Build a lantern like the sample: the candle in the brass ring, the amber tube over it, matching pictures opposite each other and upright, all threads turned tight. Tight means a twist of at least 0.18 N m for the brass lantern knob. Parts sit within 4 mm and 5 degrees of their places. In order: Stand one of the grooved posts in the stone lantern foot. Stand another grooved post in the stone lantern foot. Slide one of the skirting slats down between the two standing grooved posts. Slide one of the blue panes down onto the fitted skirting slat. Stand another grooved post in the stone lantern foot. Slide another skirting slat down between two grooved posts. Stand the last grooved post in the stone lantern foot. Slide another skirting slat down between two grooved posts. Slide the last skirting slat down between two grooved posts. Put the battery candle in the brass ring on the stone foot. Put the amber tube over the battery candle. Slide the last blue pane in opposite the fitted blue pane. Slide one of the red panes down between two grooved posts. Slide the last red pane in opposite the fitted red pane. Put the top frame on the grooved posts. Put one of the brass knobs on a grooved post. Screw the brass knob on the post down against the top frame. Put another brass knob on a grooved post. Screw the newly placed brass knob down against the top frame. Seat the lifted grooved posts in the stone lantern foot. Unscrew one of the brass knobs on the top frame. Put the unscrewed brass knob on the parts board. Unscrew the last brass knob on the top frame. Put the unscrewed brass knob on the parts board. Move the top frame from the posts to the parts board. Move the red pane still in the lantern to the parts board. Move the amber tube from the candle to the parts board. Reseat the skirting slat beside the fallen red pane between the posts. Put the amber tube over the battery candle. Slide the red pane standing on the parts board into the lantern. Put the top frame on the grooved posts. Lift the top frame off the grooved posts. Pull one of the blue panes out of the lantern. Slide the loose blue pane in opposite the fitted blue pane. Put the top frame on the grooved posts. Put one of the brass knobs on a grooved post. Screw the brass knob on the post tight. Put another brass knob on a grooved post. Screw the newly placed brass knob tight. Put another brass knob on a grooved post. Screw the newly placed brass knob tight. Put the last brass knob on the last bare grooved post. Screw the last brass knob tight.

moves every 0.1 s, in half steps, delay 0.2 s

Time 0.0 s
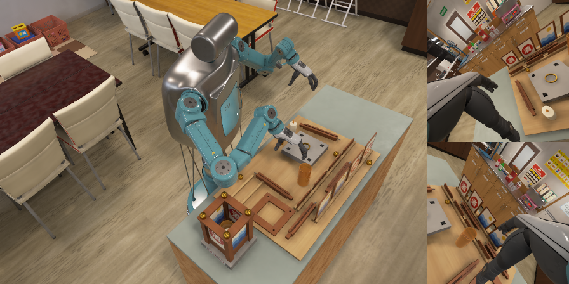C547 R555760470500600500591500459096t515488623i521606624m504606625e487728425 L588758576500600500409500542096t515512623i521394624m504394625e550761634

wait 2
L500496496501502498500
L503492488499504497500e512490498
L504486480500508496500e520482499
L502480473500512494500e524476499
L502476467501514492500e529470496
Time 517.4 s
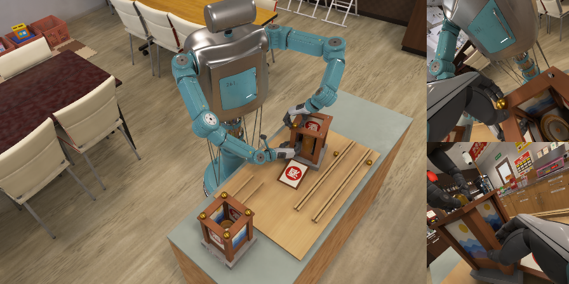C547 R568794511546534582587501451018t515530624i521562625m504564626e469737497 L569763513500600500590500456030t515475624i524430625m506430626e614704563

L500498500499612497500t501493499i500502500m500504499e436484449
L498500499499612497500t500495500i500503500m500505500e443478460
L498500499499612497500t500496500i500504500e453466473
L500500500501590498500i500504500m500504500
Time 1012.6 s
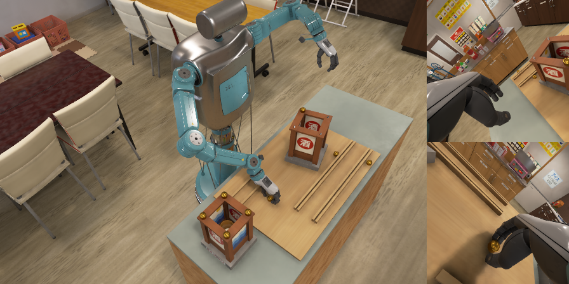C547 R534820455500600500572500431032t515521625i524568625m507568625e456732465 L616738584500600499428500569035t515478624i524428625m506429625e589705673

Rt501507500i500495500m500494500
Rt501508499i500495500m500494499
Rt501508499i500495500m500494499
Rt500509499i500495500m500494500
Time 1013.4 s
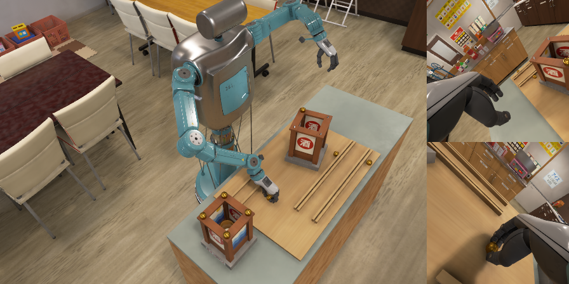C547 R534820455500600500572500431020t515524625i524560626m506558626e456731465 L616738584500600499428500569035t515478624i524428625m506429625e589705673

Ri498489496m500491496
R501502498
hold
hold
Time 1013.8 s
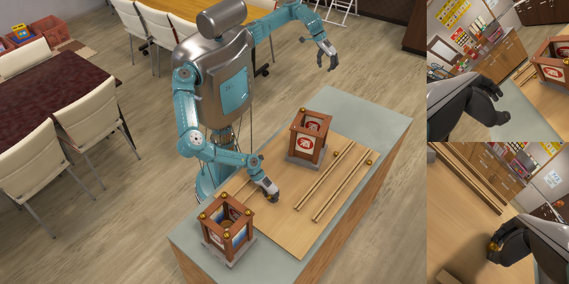C547 R534820455500600500572500431017t515527624i524560625m507558625e456731465 L616738584500600499428500569035t515478624i524428625m506429625e589705673

R501484498
R501466498
R501456498e493472491
R500460500e495472491
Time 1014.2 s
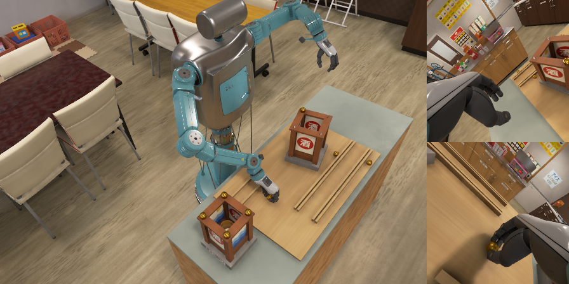C547 R534819455500600500572500431017t514527624i524560625m507558625e455731465 L616738584500600499428500569035t515478624i524428625m506429625e589705673

R500476500
hold
hold
hold
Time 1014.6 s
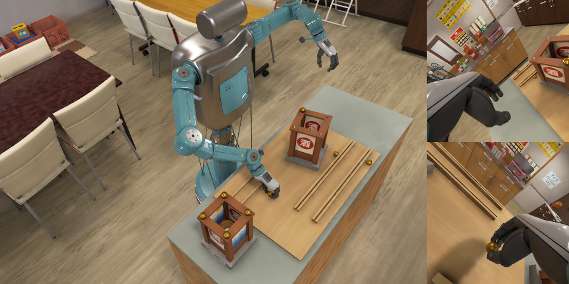C547 R534812455500600500572500431017t514527624i524560625m507558625e454726463 L616738584500600499428500569035t515478624i524428625m506429625e589705673

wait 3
R513478522
R526454544
R537438560500498500500
R541432565500496500500
R539430569e541470499
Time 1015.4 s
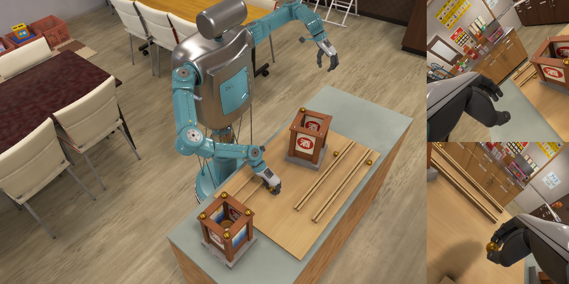C547 R537807459500600500572500431017t514527624i524560625m507558625e455725463 L616738584500600499428500569035t515478624i524428625m506429625e589705673

R540428567500496500500
R540430567
R542430568
R542430568500498500500e559470514
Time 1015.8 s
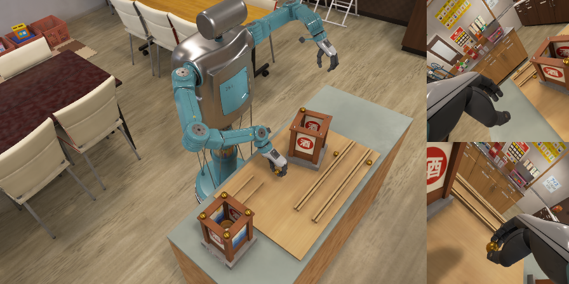C547 R545793473500600500574500433017t514527624i524560625m507558625e463719463 L616738584500600499428500569035t515478624i524428625m506429625e589705673

R539430569500496500500e558464516
R539428569500496500500e557462518
R540430567502496501500
R542428568
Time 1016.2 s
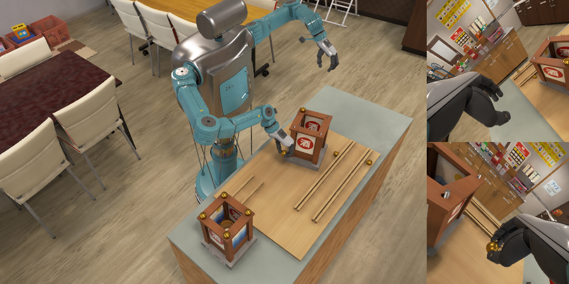C547 R554777488500600499575499434017t514527624i524560625m507558625e474713466 L616738584500600499428500569035t515478624i524428625m506429625e589705673

R542430568500496500500
R538438567
R535452559500498500500
R524488542e537486527
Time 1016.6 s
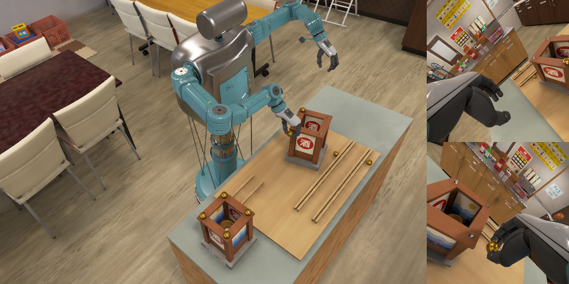C547 R563762503500600500577500436017t514527624i524560625m507558625e487706471 L616738584500600499428500569035t515478624i524428625m506429625e589705673

R515520523500498500500e523504518
R505524509
hold
hold
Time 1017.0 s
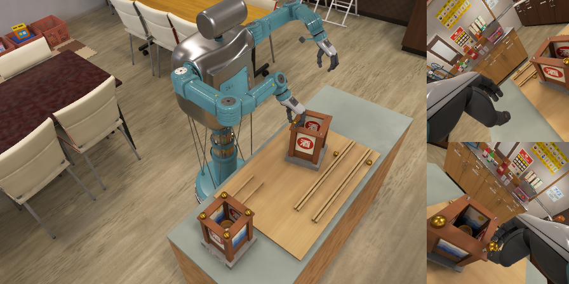C547 R568759512500600499578500437017t514527624i524560625m507558625e495703477 L616738584500600499428500569035t515478624i524428625m506429625e589705673

hold
Rt504521494i498488496
hold
hold
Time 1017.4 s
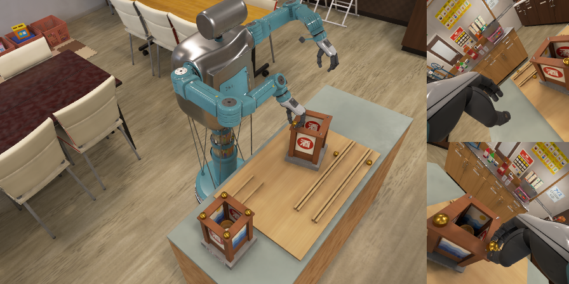C547 R568760512500600500578500437017t514527624i524560625m507558625e496704477 L616738584500600499428500569035t515478624i524428625m506429625e589705673

R503504499
R503508499
R502512501
R500514500
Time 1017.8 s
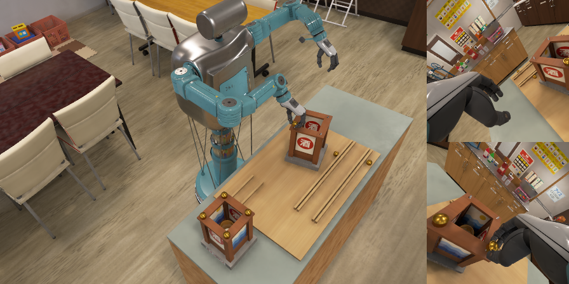C547 R569761512500600500578500437017t515528625i524560625m507558625e496705477 L616738584500600499428500569035t515478624i524428625m506429625e589705673

R500510500
hold
hold
hold
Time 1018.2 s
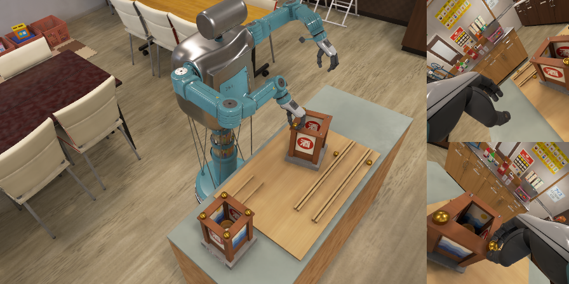C547 R569763512500600500578500437017t515527625i524560625m507558625e496706477 L616738584500600499428500569035t515478624i524428625m506429625e589705673

hold
R499502502500498500500t501511498i499494498m499495498
R499502504502490501500t500499500i500499500m500499500
R497504503502452501500i500501500m500501500
R497504501500412500500e444496461
R496502499500398500500t500501500i500501500m500501500
R498500499500400500500i500499500e455484474
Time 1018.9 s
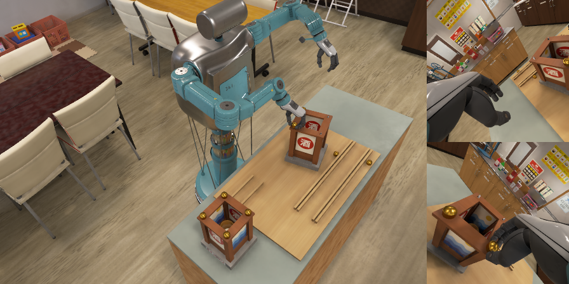C547 R568763513500600500590500457020t516525625i524562626m506558625e493706475 L616738584499600499428500569035t515478624i524428625m506429625e589705673

R500500500500408500500i500500499m500501500e475474488
R501498498500418500500t500501500
R501498498501424498500
R500500500501450498500i499498500
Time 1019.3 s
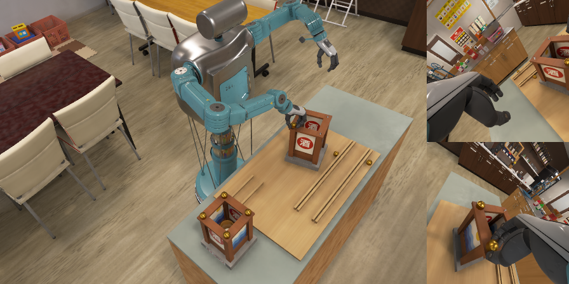C547 R568763513499600499597501526021t516526625i525564626m506559625e484703470 L616738584500600499428500569035t515478624i524428625m506429625e589705673

R500500500500484500500t500501500i499497500
R499500502500524500500t500502500
R497500501499556502500e498492499
R497500501499576502500e499518497
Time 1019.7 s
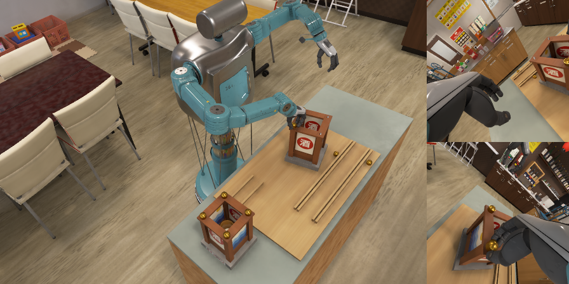C547 R568763512500600500587500550020t516527625i524563626m506560625e484705470 L616738584499600499428500569035t515478624i524428625m506429625e589705673

R499502502500588500500i499497499
R502500501501594498500t501502499
R502498501501602498500t501503499m500498499
R501500503500608500500
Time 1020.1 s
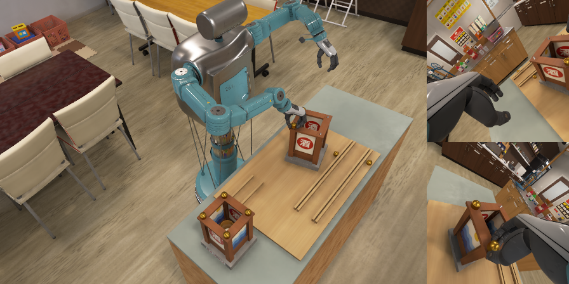C547 R568764513499600500600501495020t515527625i524563625m506560625e485707470 L616738584500600499428500569035t515478624i524428625m506429625e589705673

R501500503500610500500i500498500
R502500501500612500500m500499500e575508566
R501500503500612500500t501504499e574494574
R500500504499612502500e573482582
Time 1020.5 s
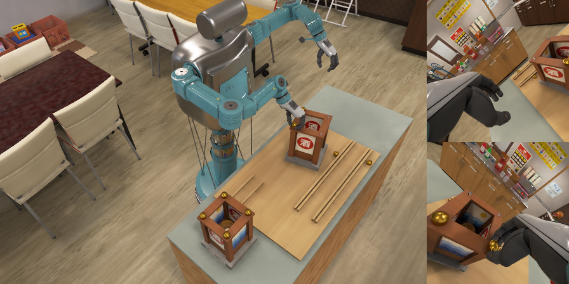C547 R568763513500600501567501426020t515527625i524562625m507560625e497709478 L616738584500600499428500569035t515478624i524428625m506429625e589705672

R501500503499612502500
R502500501499612502500t502504499i500498499m500498499e553504579
R502502501499612502500e544486580
R502500501500612500500i500499499e542472583
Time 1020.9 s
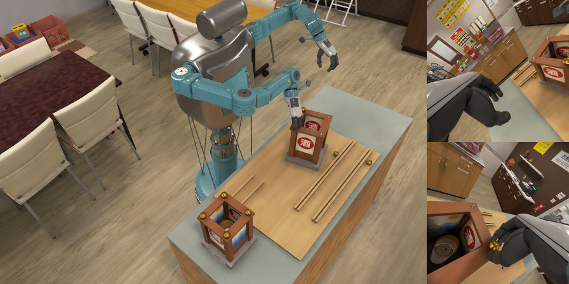C547 R568763513500600500492500400020t514527624i524562626m507561626e511708494 L616738584500600499428500569035t515478624i524428625m506429625e589705673

R502498501501578498500t503498500i500507500m501507500
R502500501t502497500i500509500m500512500
R500502500500472500500t502496500i500510500m500512499
R498500499500422500500t499497500i500504500m499506500
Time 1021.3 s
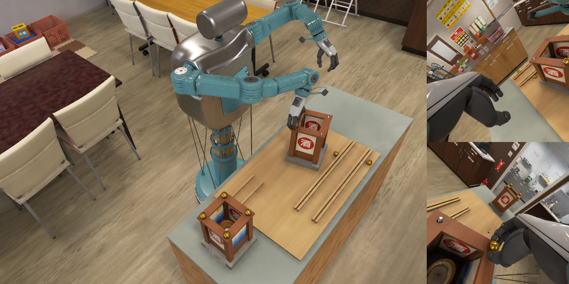C547 R569763513500600500433500426023t516526624i524565625m507564625e519705509 L616738584500600499428500569035t515478624i524428625m506429625e589705673

R498500499500394500500m500501500e464490428
R498500499500388500500e459510424 L500500500
R500500500500388500500
R500498500500390500500m500499500
